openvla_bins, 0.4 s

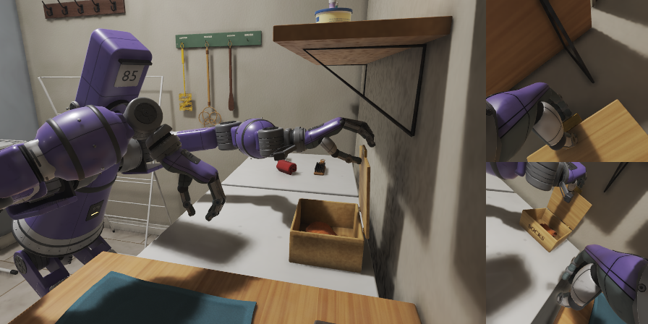R -88 102 655, 1 96 27, 100 1 -7, 25, tips 15 27 124, 21 67 125, 4 67 125, -13 67 122. L 283 -27 729, 84 54 -10, -47 80 37, 34, tips 15 -22 124, 21 -71 126, 4 -70 125, -13 -72 122. Base. Camera 435, -1 -96 -27

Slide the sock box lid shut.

128 128 128 128 128 128 67 128 128 128 128 128 128 128 128 128 128 128 128 118 137 134 131 125 138 72 129 124 127 128 131 127 128 129 128 128 131 128 128 128 128
